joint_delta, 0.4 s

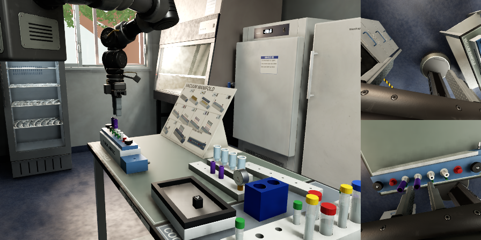R joints 89 14 -109 97 -71 -4 37, 496 -107 169, 0 0 -100, -70 -72 0, 29. L joints -34 145 30 103 -60 37 144, 503 385 452, 0 0 -100, 0 -100 0, 110. Torso joints 864. Base. Camera -502 -669 362, 94 28 -20, 29 -96 0

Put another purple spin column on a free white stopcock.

R516639475638509466486501 L500499499499500500498500 B500500500
